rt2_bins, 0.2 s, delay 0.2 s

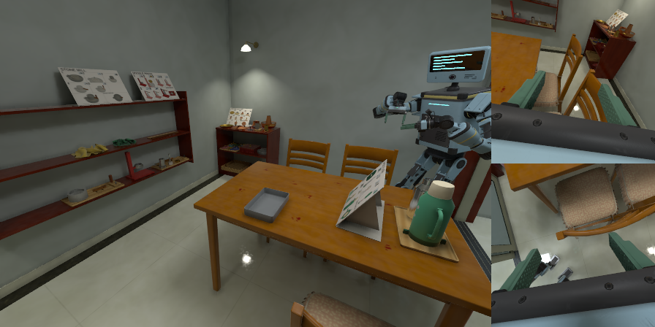R 438 -4 1138, 27 36 -89, 79 -61 0, 102. L 552 224 1143, 69 -68 -25, -70 -71 -1, 80. Base. Camera 1730 1541 1413, -7 -93 -36, -100 7 -1

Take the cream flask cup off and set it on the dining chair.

0 128 128 128 128 128 128 19 128 128 128 128 128 128 70 119 136 127
